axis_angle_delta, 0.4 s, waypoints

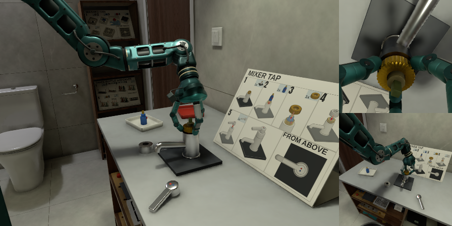R 436 -327 932, 0 1 -100, 41 91 1, 42, tips 0 -29 152, 26 15 152, -24 14 152. Camera -126 -830 1229, 65 70 -31, 72 -69 -4

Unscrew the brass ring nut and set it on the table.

position: -0.1 0.0 -0.2; rotation: -0.01 -0.01 1.00 42.7; gripper: 2.6; thumb: 0.0 1.4 -0.5; index: -1.7 -1.1 -0.7; middle: 1.4 -0.8 -0.6
